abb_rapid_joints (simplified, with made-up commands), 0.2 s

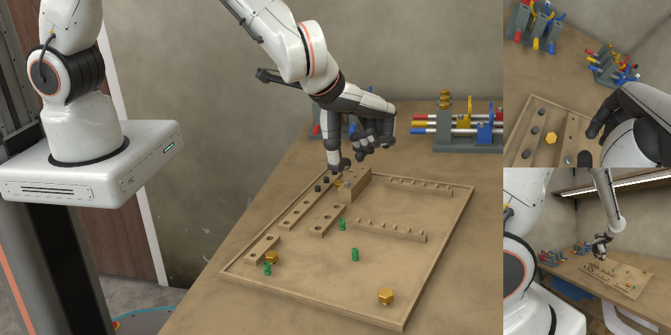R joints 5 26 111 45 47 -123, 606 78 79, 2 -2 -100, 48 88 -1, 9, tips 24 45 154, 25 89 157, 9 62 105, -14 58 94, -31 55 85. Torso joints 546. Base. Camera 798 -848 541, -36 83 -42, 93 34 -13
MoveAbsJ [5.2,26.0,111.3,44.5,46.9,-123.3], v10, fine, tool0;
g_MoveTo 9.2;
Set_thumb [24.2,45.0,154.4];
Set_index [24.7,89.0,156.8];
Set_middle [8.7,61.8,104.9];
Set_ring [-13.8,57.5,93.9];
Set_little [-30.6,55.4,84.6];
Set_torso [545.8];
Set_base [0.0,0.0,0.0];

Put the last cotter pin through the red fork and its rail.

MoveAbsJ [7.0,28.1,111.4,44.9,49.1,-127.7], v150, fine, tool0;
Set_index [24.3,88.6,156.4];
Set_middle [8.3,62.4,105.0];
Set_ring [-14.6,57.3,93.2];
Set_little [-30.2,55.3,84.2];
Set_base [-0.2,-0.2,0.0];
